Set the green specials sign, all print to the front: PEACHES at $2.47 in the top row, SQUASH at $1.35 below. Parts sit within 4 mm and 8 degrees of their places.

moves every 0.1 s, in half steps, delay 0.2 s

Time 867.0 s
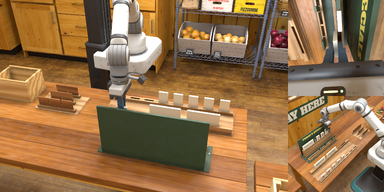C533 R473672492500600499471500404009e477577578

hold
R497502488
R495504478
R494508480
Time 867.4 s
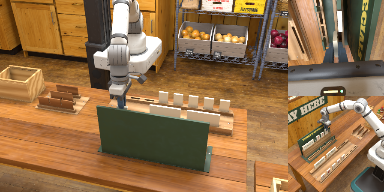C533 R473672492500600499471499404009e477577577

R497508492
R500508500
R500510500
R500518500
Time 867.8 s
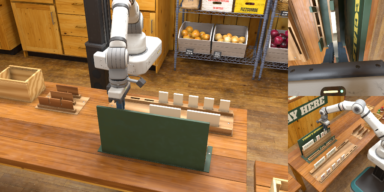C533 R473673489500600499471499404009e477580575

R500524500
R500526500
R500522500
R500514500
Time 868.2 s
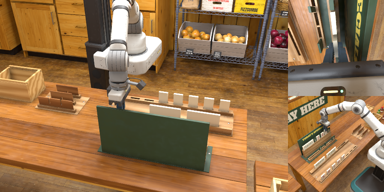C533 R473677489500600499471499404009e477581574

hold
hold
R500500500500500500517
hold
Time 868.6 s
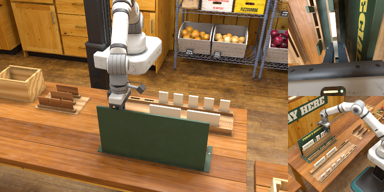C533 R473679489500600499471499404009e477582574

hold
hold
hold
hold
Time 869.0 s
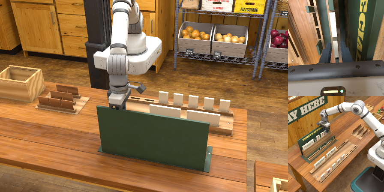C533 R473680489500600499471499404026e477582574

hold
hold
hold
R500498500
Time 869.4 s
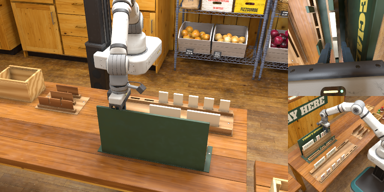C533 R473680489500600499471499404026e477582574

R500486500
R500468500
R502444501
R504430502
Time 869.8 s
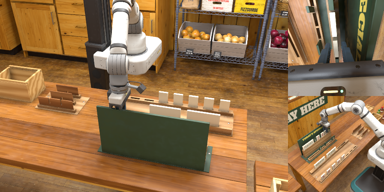C533 R473678489500600499471499404026e477581574

R509424504
R518430508
R530442511
R542456515
